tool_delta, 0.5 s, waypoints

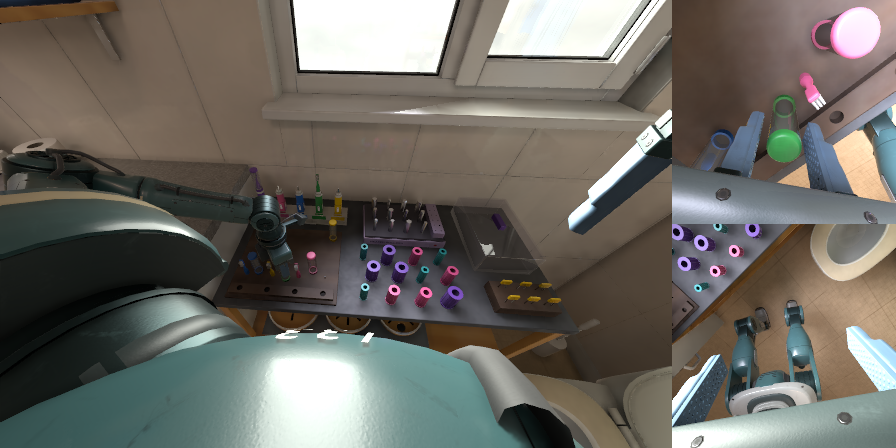R 267 137 105, 0 100 0, 85 0 -53, 110. L -151 541 344, 0 100 0, 52 0 -86, 37. Base. Head 32 47. Camera 605, 0 73 68, 100 0 0

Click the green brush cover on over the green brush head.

R500500500 L500500508500500500500 B500500500
